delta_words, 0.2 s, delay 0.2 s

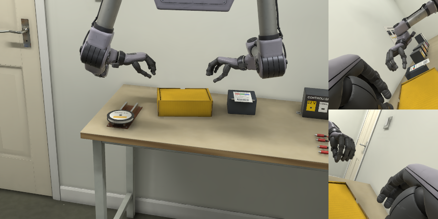R 231 632 1848, -56 82 10, -61 -50 61, 28, tips 15 25 124, 22 68 125, 5 68 125, -13 68 122, -33 69 109. L -43 620 1828, 61 79 8, -76 61 -24, 7, tips 15 -36 125, 21 -58 125, 5 -57 125, -12 -58 122, -31 -59 110. Base. Camera 777, 1 40 92, 100 -3 0

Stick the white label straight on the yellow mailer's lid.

R right 9 away 2 cw 2 tipright 1t500500500i500500500m500500500r500500500l500500500 L left 1 tipaway 0 open 1t500500500i500500500m500500500r500500500l500499500 B500500500
